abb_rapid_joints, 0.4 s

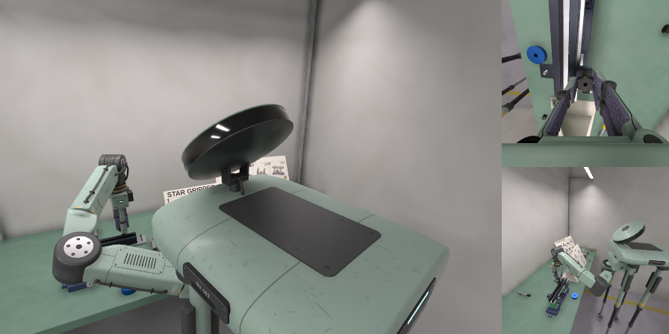R joints -68 109 68 99 -113 -107 61, 669 118 1024, 0 -1 -100, 99 -15 0, 26. Torso joints 604. Base. Camera -287 360 1580, 69 -64 -33, -67 -74 3
MoveAbsJ [-68.4,108.6,68.2,98.9,-113.2,-107.3,60.7], vmax, fine, tool0;
g_MoveTo 25.9;
Set_torso [603.8];
Set_base [0.0,0.0,0.0];

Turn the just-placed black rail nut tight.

MoveAbsJ [-68.4,108.2,67.8,99.1,-112.4,-107.7,115.7], vmax, fine, tool0;
g_MoveTo 0.3;
Set_base [0.2,0.0,0.0];
